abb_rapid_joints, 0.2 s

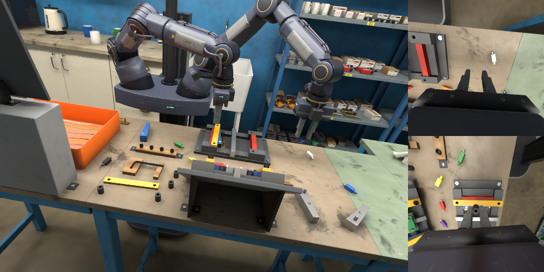R joints -45 77 29 46 -39 82 -25, 395 285 113, -1 -1 -100, -99 -11 1, 14. L joints 44 29 -2 74 -14 62 -41, 390 594 100, 0 0 -100, 0 100 0, 27. Torso joints 581. Base. Camera 1128 301 487, -85 -6 -52, -13 99 10
T_ROB_R: MoveAbsJ [-45.2,77.1,29.1,46.0,-39.4,82.0,-25.5], vmax, fine, tool0;
T_ROB_R: g_MoveTo 14.5;
T_ROB_L: MoveAbsJ [44.3,29.1,-2.1,74.5,-14.4,62.4,-41.1], vmax, fine, tool0;
T_ROB_L: g_MoveTo 26.7;
Set_torso [580.9];
Set_base [0.0,0.0,0.0];

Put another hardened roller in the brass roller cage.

T_ROB_R: MoveAbsJ [-49.2,83.7,28.6,35.9,-39.5,83.4,-27.0], vmax, fine, tool0;
T_ROB_R: g_MoveTo 0.4;
T_ROB_L: MoveAbsJ [44.2,29.1,-2.0,74.5,-14.4,62.4,-41.0], vmax, fine, tool0;
Set_base [0.2,0.0,0.0];
